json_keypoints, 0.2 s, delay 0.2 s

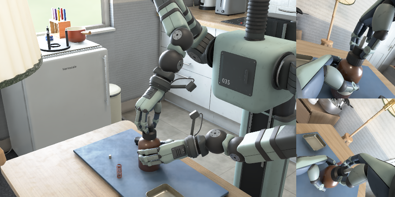R 479 -19 946, 0 1 -100, 100 8 0, 23, tips 10 21 104, 20 57 105, 5 57 105, -8 36 46. L 478 -20 873, 17 -92 -35, -98 -18 0, 60, tips 13 -5 105, 18 -77 105, 3 -77 105, -11 -77 102. Base. Camera 1004 659 1417, -56 -73 -40, -79 61 0
{"right": {"points": [478.9, -20.3, 1066.2, 457.2, -20.9, 946.3, 500.0, -17.6, 946.2], "thumb": [10.0, 21.3, 104.4], "index": [20.2, 56.7, 105.5], "middle": [5.2, 57.1, 105.5], "ring": [-8.2, 36.5, 46.4]}, "left": {"points": [457.1, 90.2, 914.9, 438.6, -27.8, 873.3, 517.2, -13.0, 873.3], "thumb": [12.7, -4.8, 104.8], "index": [18.0, -77.4, 105.1], "middle": [3.1, -77.5, 105.4], "ring": [-10.5, -77.2, 102.1]}, "base": [0.0, 0.0, 0.000]}

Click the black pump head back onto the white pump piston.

{"right": {"points": [478.8, -20.8, 1078.7, 448.4, -22.2, 958.8, 508.6, -17.6, 958.7], "thumb": [11.9, 12.2, 104.4], "index": [20.2, 66.1, 105.5], "middle": [5.2, 66.7, 105.6], "ring": [-8.2, 33.5, 51.4]}, "left": {"points": [457.0, 90.1, 915.0, 445.7, -26.7, 873.8, 509.9, -14.6, 873.6], "thumb": [14.0, -37.7, 99.5], "index": [17.3, -61.2, 105.0], "middle": [3.0, -66.7, 104.5], "ring": [-10.4, -73.3, 102.4]}, "base": [0.0, -0.1, 0.000]}
